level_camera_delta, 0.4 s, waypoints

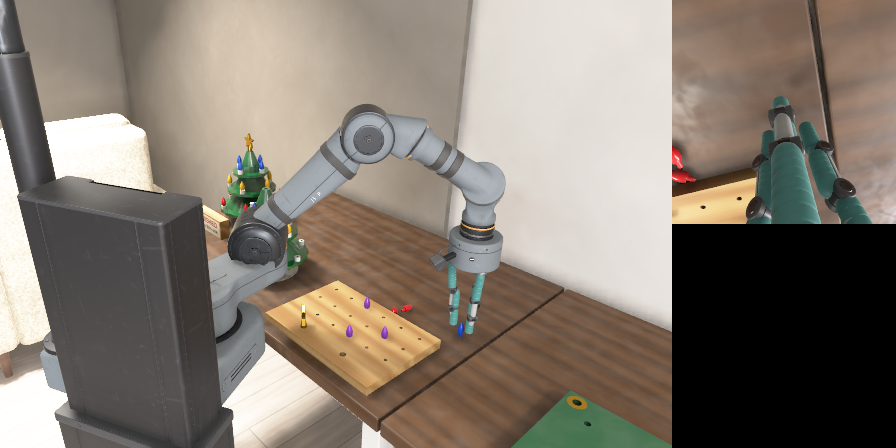R 275 626 915, 0 100 0, 94 0 -33, 29. Base. Camera 664, 1 41 91, 100 -1 0

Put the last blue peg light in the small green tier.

R500514500500500500500
